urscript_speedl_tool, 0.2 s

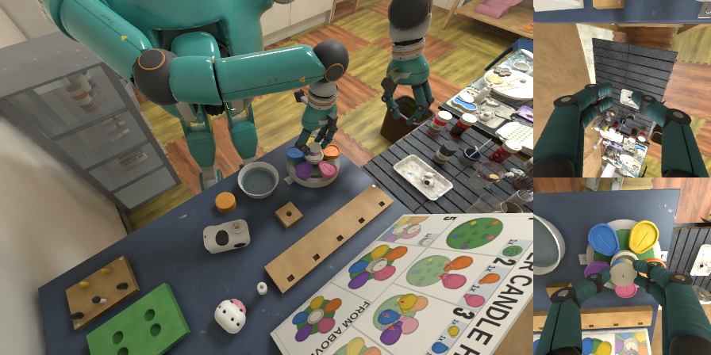R 108 482 421, 2 100 2, 80 -3 61, 29, tips 0 -23 145, 12 22 146, -12 22 146. L 334 426 468, 28 93 -25, -55 37 75, 25, tips 0 22 146, 12 -20 146, -12 -20 147. Base. Camera 568, -3 83 56, 100 4 0

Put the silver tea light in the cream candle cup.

speedl(in_tool([0.000, 0.000, 0.000, 0.00, 0.00, 0.00]), a=5) # right
rq_move(227) # right
set_thumb([0.000, 0.000, 0.000]) # right
set_index([0.000, 0.000, 0.000]) # right
set_middle([0.000, 0.000, 0.000]) # right
speedl(in_tool([0.000, 0.000, 0.000, 0.00, 0.00, 0.00]), a=5) # left
rq_move(206) # left
set_thumb([0.000, 0.000, 0.000]) # left
set_index([0.000, 0.000, 0.000]) # left
set_middle([0.000, 0.000, 0.000]) # left
set_base([0.000, 0.000, 0.00])
